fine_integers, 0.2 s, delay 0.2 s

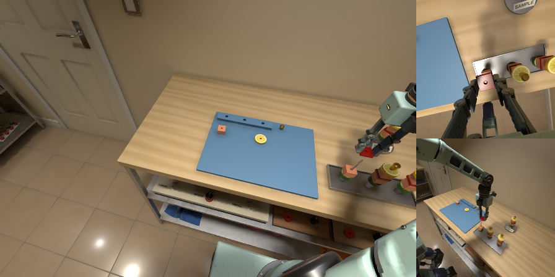R 467 -206 176, 1 1 -100, 3 -100 -1, 35. Base. Camera -7 157 659, 60 18 -78, 28 -96 0
46686,-20634,17623,-31336,-451,-157,3462,0,0,0

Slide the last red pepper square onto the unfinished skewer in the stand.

45359,-20598,16875,-31366,-454,-150,3306,-14,-7,0
